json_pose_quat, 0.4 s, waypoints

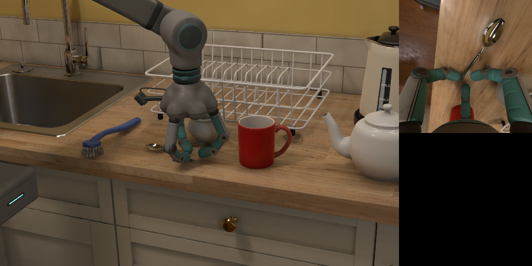R 470 352 916, 1 3 -100, 23 97 4, 26, tips 0 -22 161, 19 12 161, -20 12 161. Camera 1008 -841 1505, -37 85 -38, 92 39 -3
{"arm": {"position": [0.470, 0.352, 0.916], "rotation": [0.003, 0.118, 0.993, 0.017], "gripper": 0.026, "thumb": [0.000, -0.022, 0.161], "index": [0.019, 0.012, 0.161], "middle": [-0.020, 0.012, 0.161]}}

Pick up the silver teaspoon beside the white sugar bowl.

{"arm": {"position": [0.470, 0.352, 0.910], "gripper": 0.025, "thumb": [0.000, -0.023, 0.161], "index": [0.020, 0.012, 0.161]}}
